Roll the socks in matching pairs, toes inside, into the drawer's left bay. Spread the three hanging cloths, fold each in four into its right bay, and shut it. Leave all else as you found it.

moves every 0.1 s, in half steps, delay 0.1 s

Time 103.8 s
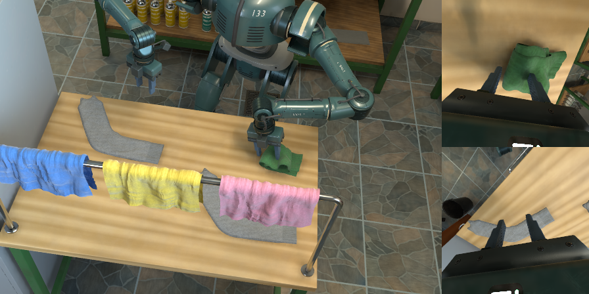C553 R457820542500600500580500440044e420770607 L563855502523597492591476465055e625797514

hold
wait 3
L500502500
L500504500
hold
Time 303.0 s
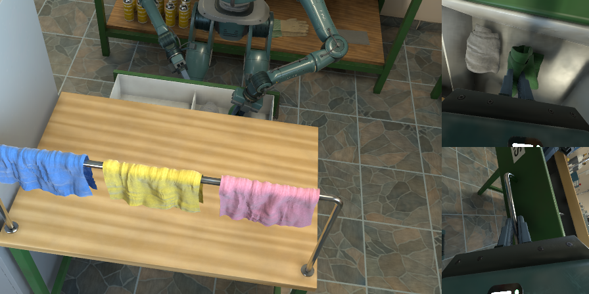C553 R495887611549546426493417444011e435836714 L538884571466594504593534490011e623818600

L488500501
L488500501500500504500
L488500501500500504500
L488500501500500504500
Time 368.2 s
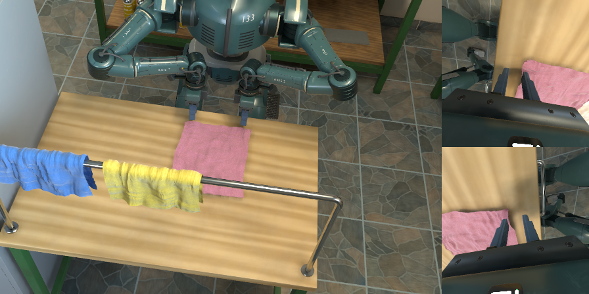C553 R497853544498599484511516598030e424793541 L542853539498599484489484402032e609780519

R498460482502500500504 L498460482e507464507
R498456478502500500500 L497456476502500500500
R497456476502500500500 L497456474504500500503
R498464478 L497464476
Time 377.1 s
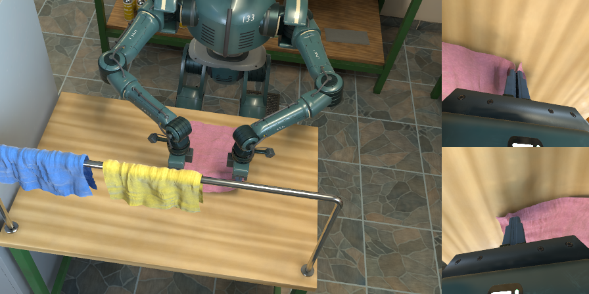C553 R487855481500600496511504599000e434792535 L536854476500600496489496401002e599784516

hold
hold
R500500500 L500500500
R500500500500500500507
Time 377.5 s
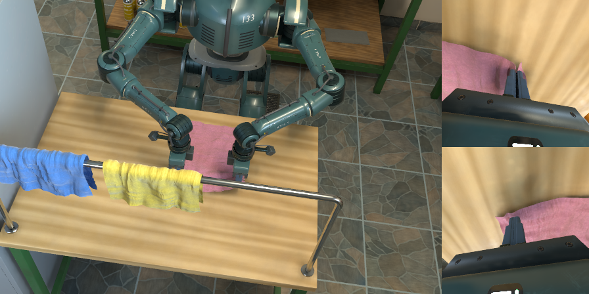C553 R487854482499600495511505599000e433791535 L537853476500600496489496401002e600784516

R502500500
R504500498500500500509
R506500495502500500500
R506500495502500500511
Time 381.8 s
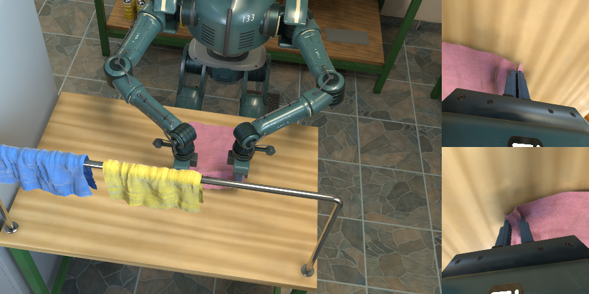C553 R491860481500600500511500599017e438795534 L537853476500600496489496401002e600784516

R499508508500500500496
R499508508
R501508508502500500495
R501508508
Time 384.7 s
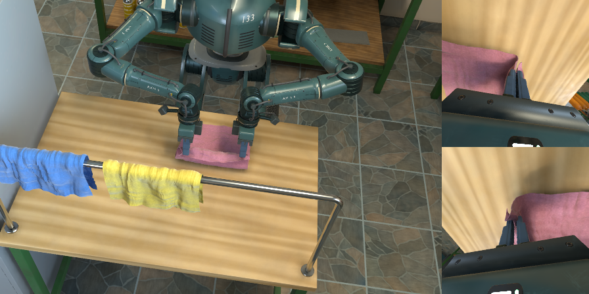C553 R493847498497597475511525596007e425789540 L539843494497597475489474404002e613776521

R503498528490500501500e492494505 L506498532490500501500
R503500528490500501500 L506500532490500501500
R503500528490500501500 L506500532492500501500
R503502528492500501500 L504504532494500501500
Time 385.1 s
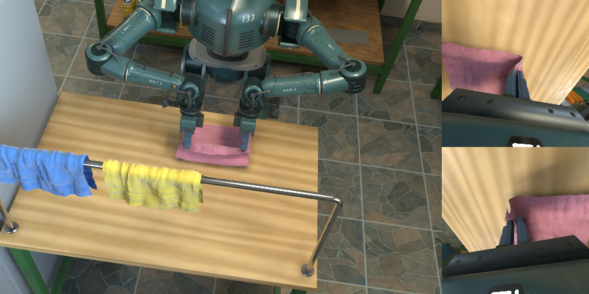C553 R493846504496594467510533594007e423788541 L540842500496594467490467406002e616775522

R503504530494500501500 L504506532494500499500
R503506530494500501500 L504510532492500499500
R503508530494500501500 L503512530492500501500
R503512528494500501500 L503516530494500501500
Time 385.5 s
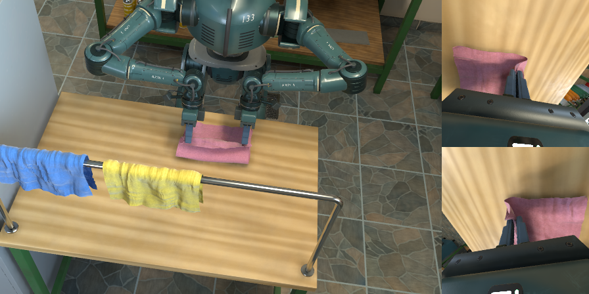C553 R494847510496592462510538592007e422789542 L541843507496592462490462408002e616776522

R503512528494500501500 L505518530494500501500
R503512528494500501500 L505518530494500501500
R503514526494500501500 L505518528494500501500
R503516524494500501500 L503518528494500501500e493510495
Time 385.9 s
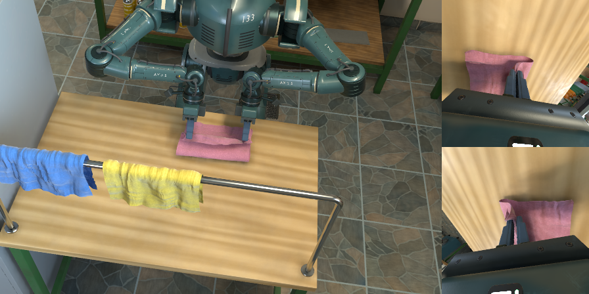C553 R495849516495591458510542590007e423792542 L542847513496591458490457410002e615779521

R502516522494500501500e506510497 L503518526494500501500e489510493
R502518522494500501500e508508497 L503520526496500500500
R502520520 L503520524496500500500
R502524518496500502500 L504524522496500500500
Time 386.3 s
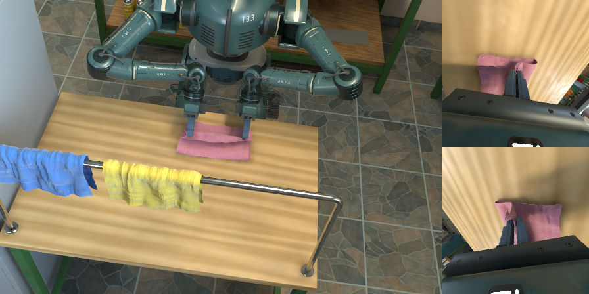C553 R495852520495589454510547588007e424794541 L542851519495589454490454412002e613781520

R501516512 L504516514
R501510508498500500500 L503510510498500500500
L501506506
hold
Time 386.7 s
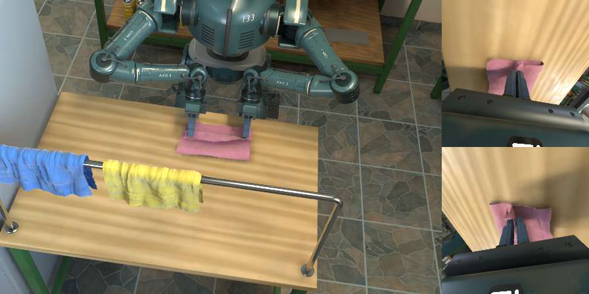C553 R496856523494588452510548587007e425797541 L543854522495588452490452413002e612785520

hold
hold
R500500500502500500500 L500500498502500500500
R500500500504500500500 L500500498504500500505
R500500500506500499500 L500500500508500499500
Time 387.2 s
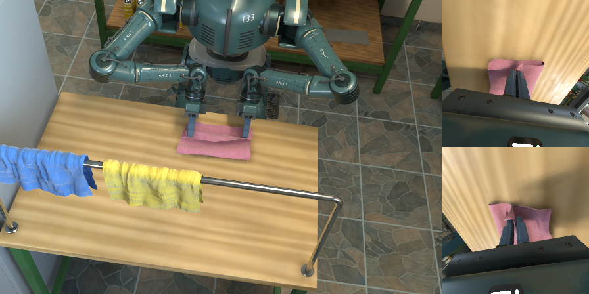C553 R496856524495588452510548587007e425797541 L543855522495588452490452413002e612785520

R500500500510500499505 L500500502510500499506
R500500500512500499500 L500502502512500499500
R500500502514500498500 L500504502512500499505
R500500502514500498500 L500504500514500498500
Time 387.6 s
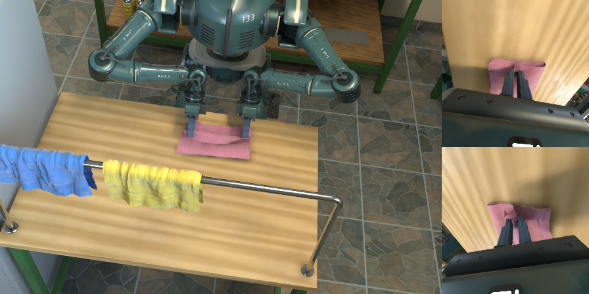C553 R496856524495591458510542590012e424796542 L543855523495591458490458410008e613784520

R500500502514500498504 L500502502514500498504
R500502502512500499500 L500502502514500498500
R500502504512500499500 L500502504514500498500
R499502506514500498500 L501502506514500498500
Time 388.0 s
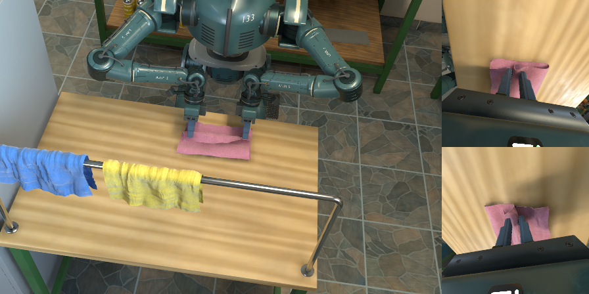C553 R496856524496594467510533594016e423795542 L543856523497594467490467406017e615784521

R499502508516500498503 L501502506514500498500
R501502510518500498500 L501504508516500498500
R504502514516500498500 L501504510516500498503
R502504516516500498500 L501502512516500498500
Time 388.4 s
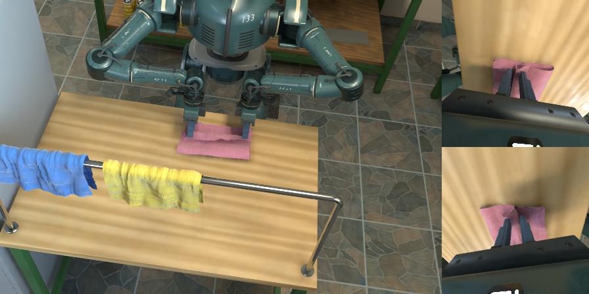C553 R496857526497597478511522597019e423795542 L543856524498597478489478403017e616783521

R502504516514500498500 L501502512514500498500
R501502512512500499500 L501502510512500499500
R501502510 L501502506508500499500
R501502506504500500500
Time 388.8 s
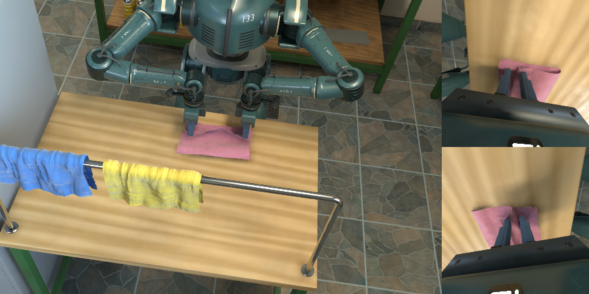C553 R496857529498599488511512599019e423796543 L544857527499599488489488401020e616784522

hold
hold
hold
R500500504 L500502504
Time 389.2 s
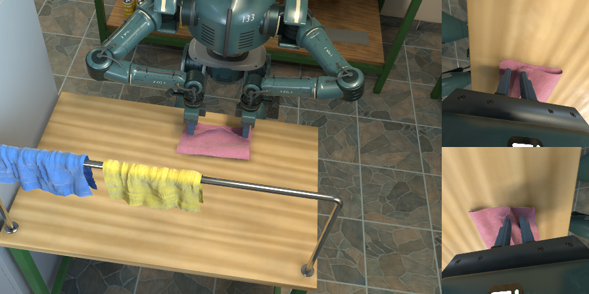C553 R496858529498599490511510599019e423796543 L544857527499599489489489401020e616784522

R501500508 L501502508502500500500e498496498
R502502514502500500500 L502502516e498494498
R502502520504500498500 L502502520504500500500
R503502524504500498500 L502502522504500500500
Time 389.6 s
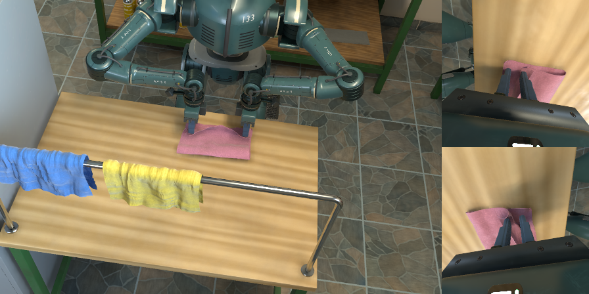C553 R496858531499600491511510599019e423796543 L544857529499600491489491401020e616783522

R503502526504500500500 L502502522504500500500
R503502526 L504502522
R503500526502500500500e502496498 L504502522502500500500
R503500526502500500500 L502500520502500500500
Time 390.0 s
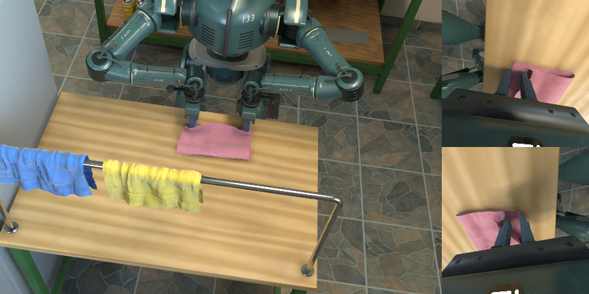C553 R497858537499600493511507599019e422797543 L545858534499600493489493401020e616784521

R503500524 L502500520
R503500526502500500500 L502500520502500500500
R503500524502500500500 L502500520
R502500518 L502500516502500500500
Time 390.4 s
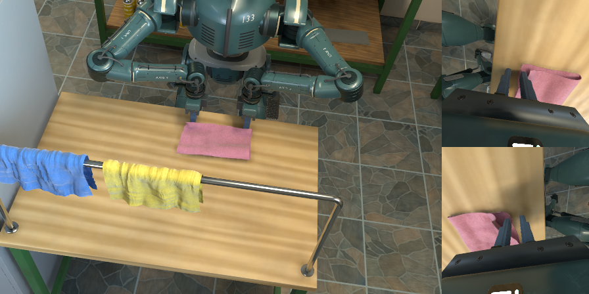C553 R498858542500600494511506599019e423797543 L545858538499600494489494401020e616785521

R501500510 L501500508
R500500504
L500500502
hold
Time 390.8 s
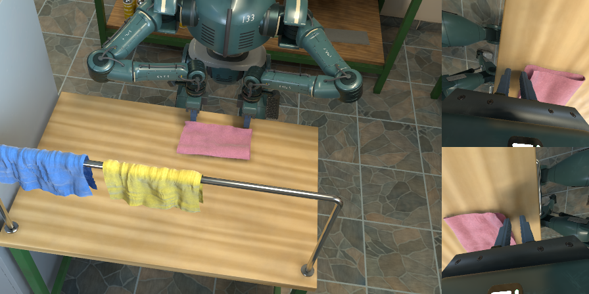C553 R498858544500600494511506599019e423798543 L545858540499600495489495401020e615785521

L500500500
R500498500500500500503 L500498498500500500503
R502490500502504500500 L502488496
R502476498504506500506 L505476491
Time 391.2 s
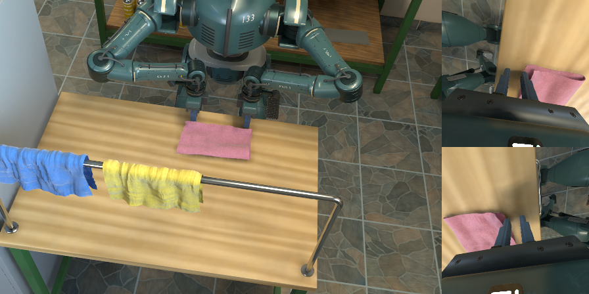C553 R498858544499600494511506599022e423798543 L545857540499600495489495401023e615785521

R506456495506512499500 L512458483
R509444493506518499503 L517444476498500500505
R513452491506524499500 L525442469496500500500
R515468488506528497500 L528454465494500501500
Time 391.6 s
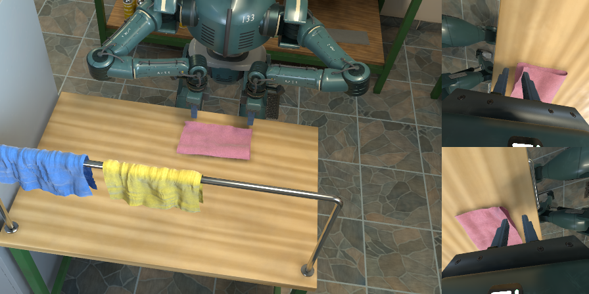C553 R499848543500600498522502598028e424794541 L548848536499600494489494401028e620780524

R519482486504532498500 L534464460492500499500
R524486483500532500504 L538468458492500499505
R530490483500532500500 L541474455492500501500
R532492480500534500503 L545476453490500501500
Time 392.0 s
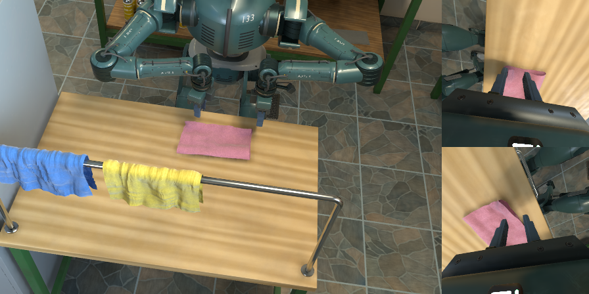C553 R504844540500600500543500590032e427793539 L555840527499599489489488401033e629775530

R534494480500534500500 L547478451490500501500e547492545
R536494480500534500500 L549480450490500501504e541492546
R538496480500534500500 L547482451490500501500
R540496477500534500504 L545484451490500501500
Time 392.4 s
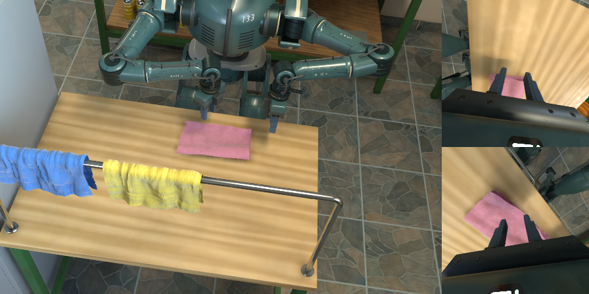C553 R511843536500600500564500577035e435792535 L566835517498598482489482402037e639774540

R538498478500534500500 L541484449488500501500
R536500478500534500500 L537486452486500502504
R538502478500534500500 L535486450482500502500
R538502478500532498503 L532488448478500502500
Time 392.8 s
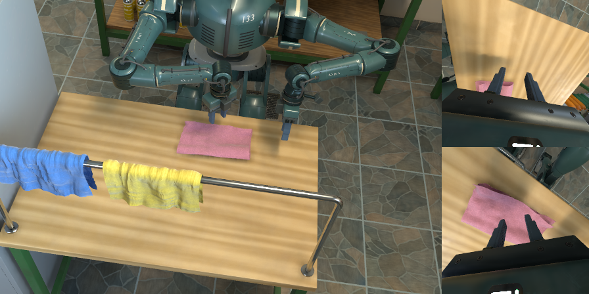C553 R519843531500600501581500558039e443793531 L574832507497596473489473404041e645775547

R540504475500532498500 L532488446476500503500
R540506475498534500500e539496490 L532488448476498503505
R542506475498534500500 L530490448478500502500
R542508475500534500503 L528490447476500503500
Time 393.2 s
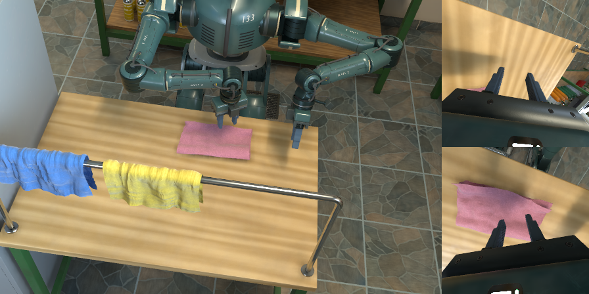C553 R527844526500600500593500537042e451793529 L581829496495590457490457410046e649777554

R540510475500534500500 L524488447476500503500
R536510476500532500500 L521488449476500503503
R536512478500532498500 L519486450474500503500
R534516480500532498500 L514484448472500503500
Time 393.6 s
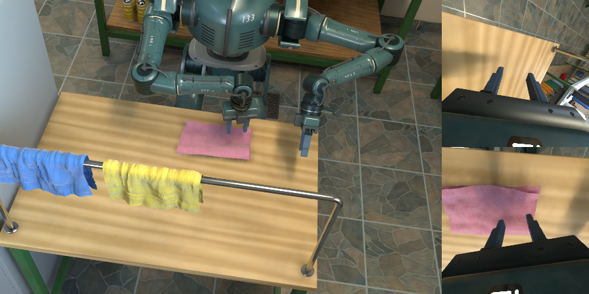C553 R535846521500600500599500513045e460794528 L586827485494582443491442419049e652779558

R530522483500528500500 L511482451472500503500
R527526485500526500500 L507482457472500503500
R519522488498518500500 L504486467476500505500
R511516493498512500500 L502492480484500504500
